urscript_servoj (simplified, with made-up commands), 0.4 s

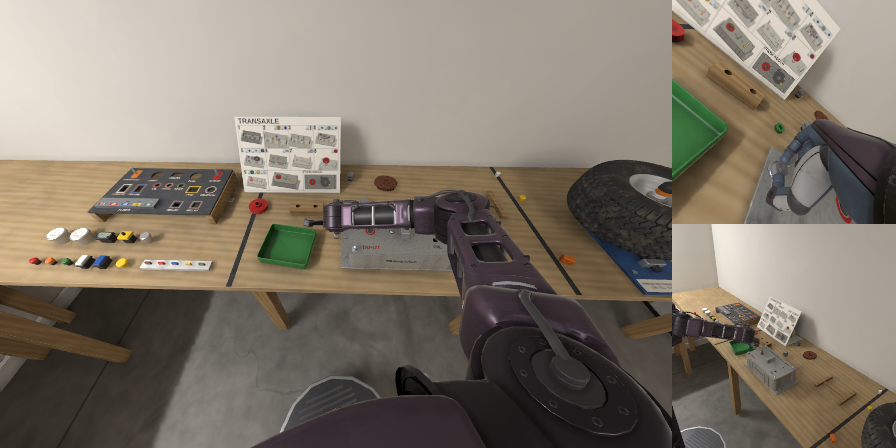R joints 66 40 -94 92 31 -73 99, 552 -192 88, 0 0 -100, 86 -51 0, 8, tips 14 22 91, 15 47 93, 5 37 54, -9 34 48, -18 34 44. Torso joints 804. Base. Head -20 50. Camera 123 -30 671, 60 -22 -77, -34 -94 0
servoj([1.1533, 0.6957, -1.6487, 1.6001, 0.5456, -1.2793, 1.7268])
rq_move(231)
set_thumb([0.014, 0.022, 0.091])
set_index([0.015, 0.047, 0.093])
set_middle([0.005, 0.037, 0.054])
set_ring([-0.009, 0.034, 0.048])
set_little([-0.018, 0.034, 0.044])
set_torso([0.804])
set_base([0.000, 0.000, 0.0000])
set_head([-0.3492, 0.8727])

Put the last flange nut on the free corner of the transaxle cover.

servoj([1.1891, 0.8210, -1.6398, 1.7361, 0.5687, -1.2632, 1.6514])
rq_move(255)
set_thumb([0.014, 0.024, 0.089])
set_index([0.017, 0.041, 0.090])
set_ring([-0.008, 0.034, 0.049])
set_little([-0.017, 0.033, 0.044])
set_base([0.000, 0.000, 0.0001])
set_head([-0.3482, 0.8729])
